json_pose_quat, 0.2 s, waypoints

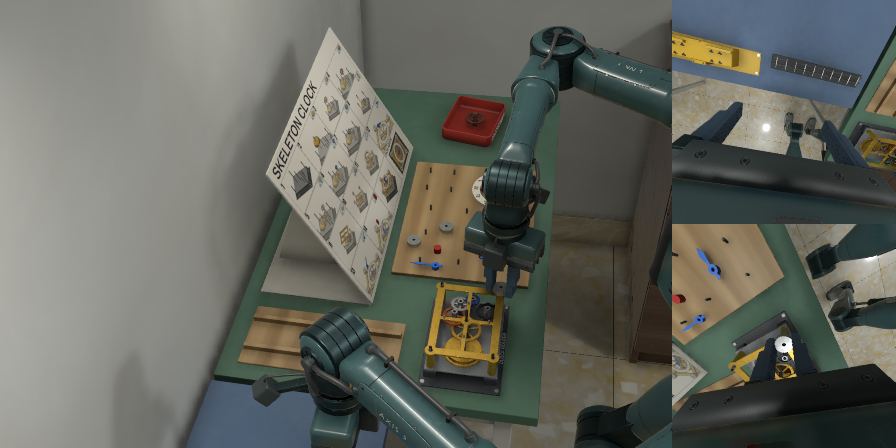R 363 -95 76, 0 0 -100, -96 30 0, 22. L 515 307 173, 0 0 -100, 0 -100 0, 110. Base. Camera 323 913 1139, 21 -70 -68, -97 -22 -7
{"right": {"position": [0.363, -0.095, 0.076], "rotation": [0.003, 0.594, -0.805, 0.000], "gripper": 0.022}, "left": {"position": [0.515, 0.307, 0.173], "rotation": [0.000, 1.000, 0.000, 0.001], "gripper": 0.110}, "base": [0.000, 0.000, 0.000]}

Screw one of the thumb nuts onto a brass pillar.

{"right": {"position": [0.364, -0.096, 0.076], "rotation": [0.002, 0.359, -0.933, 0.004], "gripper": 0.000}}
